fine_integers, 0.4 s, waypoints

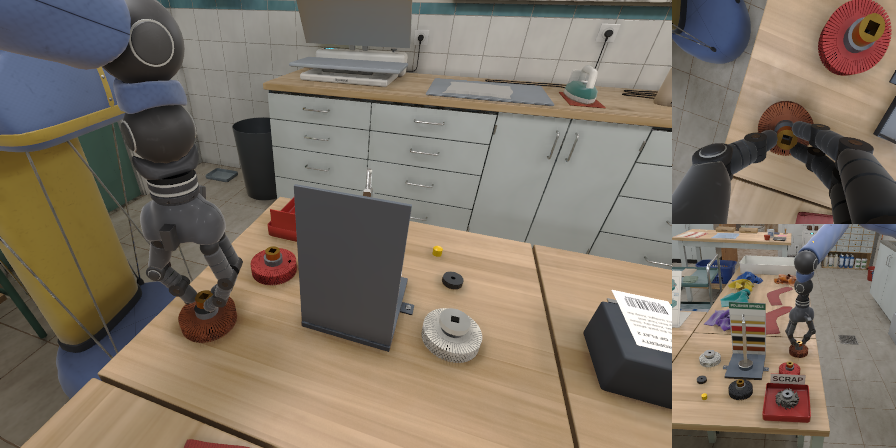R 657 -379 64, -1 -1 -100, 98 19 -1, 16, tips 0 -19 176, 15 19 178, -15 19 178. Camera 952 -726 460, -18 82 -54, 97 22 1
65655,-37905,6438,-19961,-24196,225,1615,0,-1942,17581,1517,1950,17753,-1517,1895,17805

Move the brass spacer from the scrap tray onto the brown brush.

65613,-37955,6286,-19981,-24198,143,119,0,-768,17096,1517,1065,17471,-1517,830,17402
